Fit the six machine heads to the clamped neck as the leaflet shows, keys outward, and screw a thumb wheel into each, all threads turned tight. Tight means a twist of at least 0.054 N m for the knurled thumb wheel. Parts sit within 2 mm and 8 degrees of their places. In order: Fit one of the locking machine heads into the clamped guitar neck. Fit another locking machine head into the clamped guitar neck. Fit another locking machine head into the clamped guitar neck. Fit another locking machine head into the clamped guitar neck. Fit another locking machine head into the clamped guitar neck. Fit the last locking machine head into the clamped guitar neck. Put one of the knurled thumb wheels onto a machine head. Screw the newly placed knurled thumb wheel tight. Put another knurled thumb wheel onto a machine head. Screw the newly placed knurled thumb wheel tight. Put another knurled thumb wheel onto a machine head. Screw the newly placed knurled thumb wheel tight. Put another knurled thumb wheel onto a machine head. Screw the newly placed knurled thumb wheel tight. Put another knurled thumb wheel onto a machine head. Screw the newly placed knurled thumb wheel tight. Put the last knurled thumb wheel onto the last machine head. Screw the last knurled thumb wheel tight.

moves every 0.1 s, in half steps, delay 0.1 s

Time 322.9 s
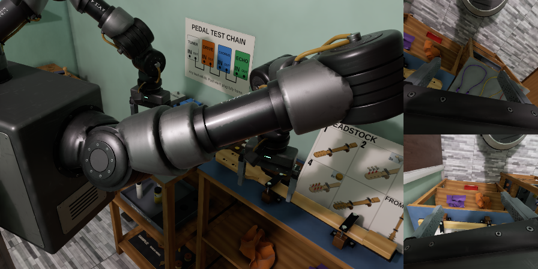C532 R543635406500600500410500545110e554539352 L466634473500600500410500545110e412527474

hold
B501500503
B504500511
B508500523
R499500506 B512500535
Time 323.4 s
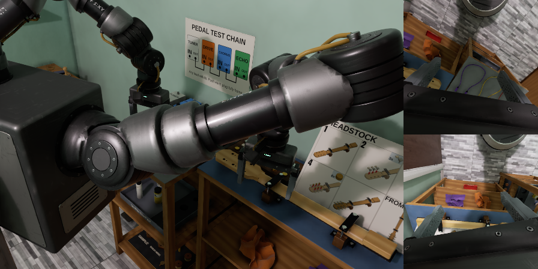C532 R543635409500600500410500543110e554539354 L465634475500600500410500543110e411527475

L497502508 B515501545
B518501555
B521501563
R496498501 L496500501 B523502569
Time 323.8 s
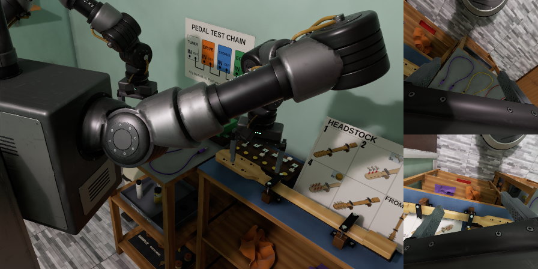C532 R539635436500600500404500529110e558539379 L452634490500600500404500529110e401527481

B525502574
R498500502 B527502578
R497500504 B527502578
B527502580
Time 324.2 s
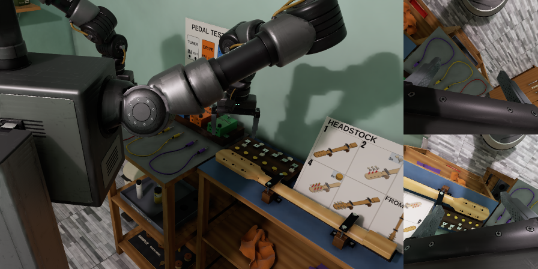C532 R527635475500600500400500508110e558539423 L430634508500600500400500508110e382527488

B527502578
B525502573
B523502569
B521502562
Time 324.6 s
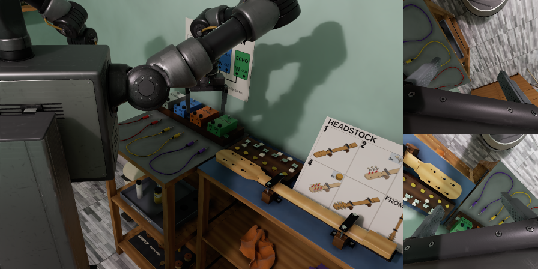C532 R505635511500600500401500485110e547538468 L403634521500600500401500485110e361527490

B519501554
L502498498 B516501545
R503500496 B512501535
B508501524
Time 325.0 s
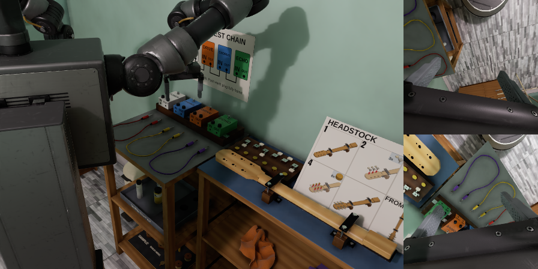C532 R486635532500600500405500470110e533538498 L384634527500600500405500470110e346527489

R505498495 B504501512
L505498495
hold
hold
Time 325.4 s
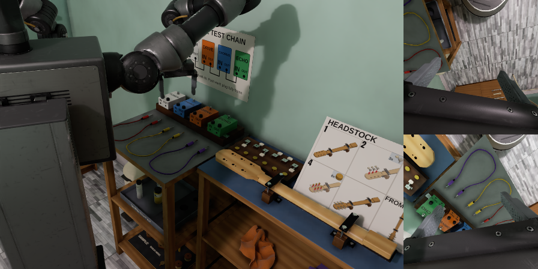C532 R482635535500600500406500467110e529539506 L380634527500600500406500467110e342527489

hold
hold
L498502500 B500500500
R500510498e500510500 L500510498e500510500
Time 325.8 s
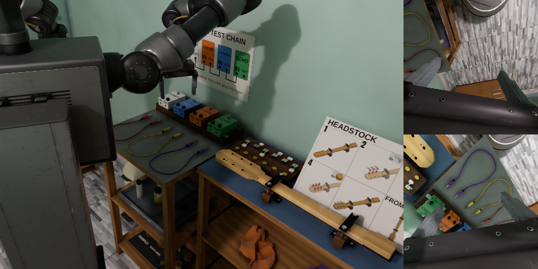C532 R482635535500600500406500467110e529539506 L380634527500600500406500467110e342527489

R502526498e500526500 L502524498e500526500
R500542498e500542502 L500540500e500540500
R500552502e499548504 L500552502e499550504
R498552502e499548504 L498554502e499550504
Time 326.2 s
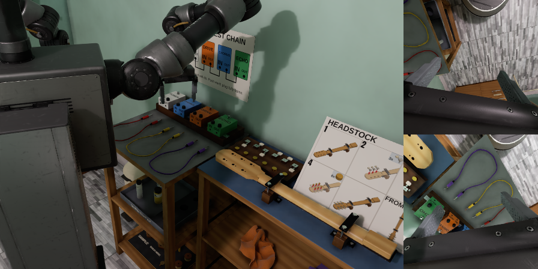C532 R482641535500600500406500467110e529543506 L381640527500600500406500467110e342532489

R500548500e500546502 L500550500e500548502
R500542498e500544500 L500544498e500542500
R500540498e500542500 L500540498e500540500
R500538498e500540500 L500538498e500540498
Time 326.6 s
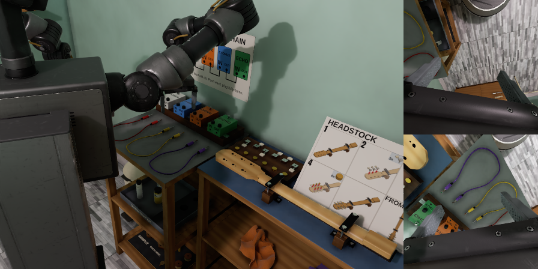C532 R482651535500600500406500467110e529553506 L381650527500600500406500467110e342542489

R500536500e500540498 L500536500e499538496
R498526500e501534494 L498526500e499532494
R498512500 L498512500
hold
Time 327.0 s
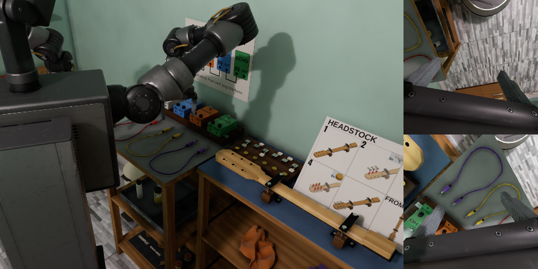C532 R482658535500600500406500467110e529561506 L380657527500600500406500467110e342549489

hold
hold
hold
R516506498498498500460
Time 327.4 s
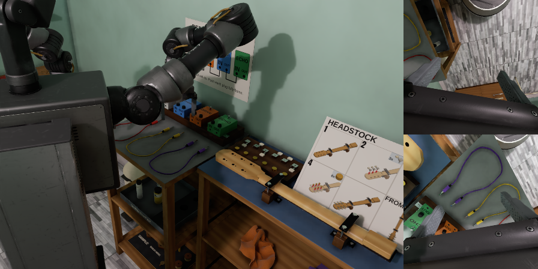C532 R482658535500600500406500467110e529561506 L380657527500600500406500467110e342550489

R535510493498496500460
R569516486498492500460
R594522479496490497460e553534445
R613528476494488497469e544512436
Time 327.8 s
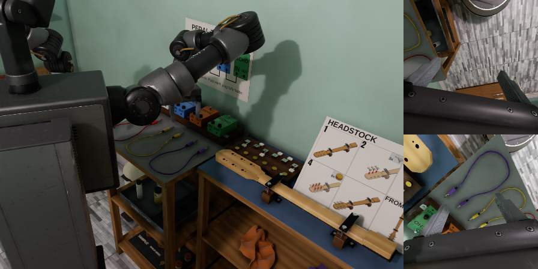C532 R492660533500600499407500463083e535566501 L380657527500600500406500467110e342550489

R619530475495486495500e538504433
R623530474495486495500e536508433
R621530473495486495500e525502443
R625528474495486495500e515492452
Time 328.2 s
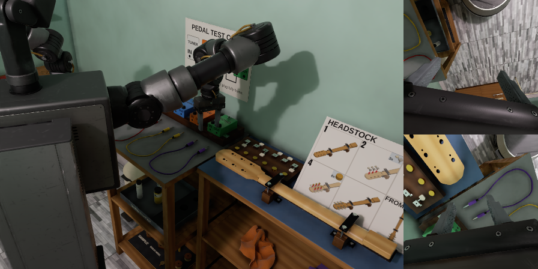C532 R515666528502600495411499455059e543569488 L380657527500600500406500467110e342550489

R627528474495486495500e507486463
R625526474495486495500
R627526474497486495500
R623524476497486495500
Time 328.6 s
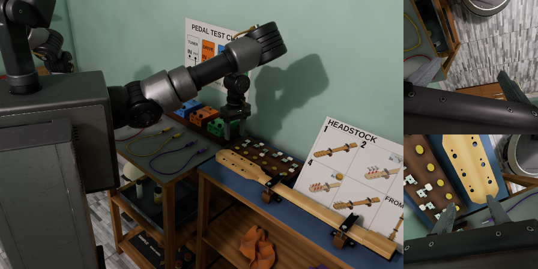C532 R540672523505599491416499446059e545567480 L381657527500600500406500467110e342550489

R627524474497486495500
R625522474499486496500
R625522476499488496500
R623524476499488496500
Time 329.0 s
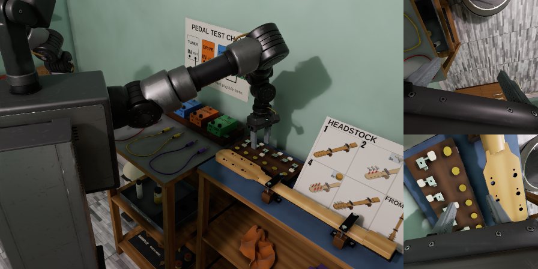C532 R565677517507599490422499438059e546568478 L381657527500600500406500467110e342550489

R621526475499486496500
R612532478499486496500
R598538482498488498500
R569542486500492498500
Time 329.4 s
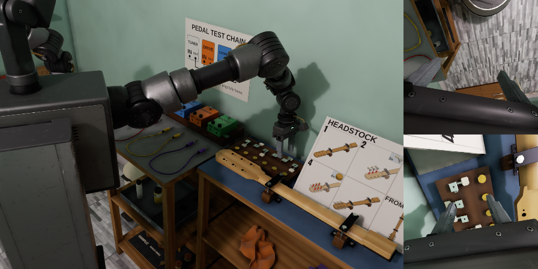C532 R588683513510599489428499431059e548575480 L380657527500600500406500467110e342550489

R540540492
R517530496500498498500
R504520501
R500508500
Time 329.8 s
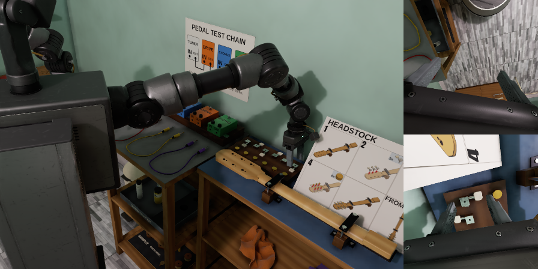C532 R596691511510599489430499429059e550584483 L381657527500600500406500467110e342550489

hold
hold
R498506500
R498514500
R498524500
